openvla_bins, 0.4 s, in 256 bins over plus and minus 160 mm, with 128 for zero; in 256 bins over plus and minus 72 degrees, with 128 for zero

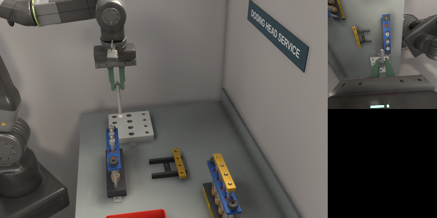R -133 -69 1124, 0 80 60, -99 9 -12, 15. Camera 809, -2 -86 -51

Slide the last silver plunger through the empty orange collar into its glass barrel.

117 176 82 128 128 128 1
